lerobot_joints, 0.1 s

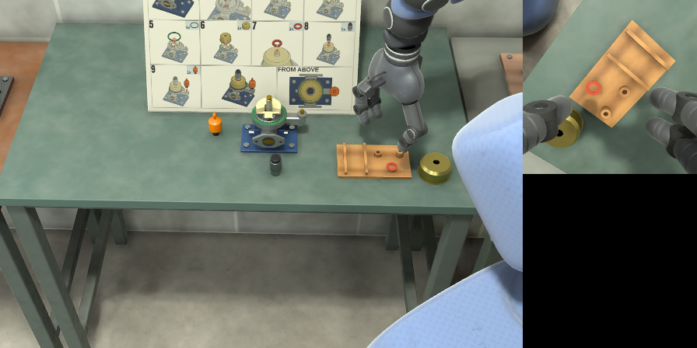R joints 127 32 -115 124 -70 21 161, 626 -108 113, 3 0 -100, 95 31 3, 70, tips 0 -47 177, 15 46 178, -15 46 178. Torso joints 560. Base. Camera -232 378 1070, 64 -18 -75, -28 -96 -1
{"j1.pos": 126.7, "j2.pos": 31.7, "j3.pos": -114.7, "j4.pos": 123.6, "j5.pos": -69.8, "j6.pos": 21.2, "j7.pos": 161.2, "grip.pos": 46, "thumb_x.pos": 0.0, "thumb_y.pos": -46.7, "thumb_z.pos": 176.9, "index_x.pos": 15.2, "index_y.pos": 45.7, "index_z.pos": 178.3, "middle_x.pos": -15.2, "middle_y.pos": 45.6, "middle_z.pos": 178.0, "t1.pos": 559.9, "forward.pos": 0.0, "left.pos": 0.0, "turn_left.pos": 0.0}

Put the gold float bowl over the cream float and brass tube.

{"j1.pos": 127.1, "j2.pos": 36.9, "j3.pos": -116.1, "j4.pos": 127.8, "j5.pos": -70.6, "j6.pos": 19.4, "j7.pos": 166.6, "grip.pos": 46, "thumb_x.pos": 0.0, "thumb_y.pos": -47.1, "thumb_z.pos": 176.8, "index_x.pos": 15.2, "index_y.pos": 45.8, "index_z.pos": 178.2, "middle_x.pos": -15.2, "middle_y.pos": 45.8, "middle_z.pos": 177.9, "t1.pos": 559.7, "forward.pos": 0.0, "left.pos": -0.1, "turn_left.pos": 0.0}
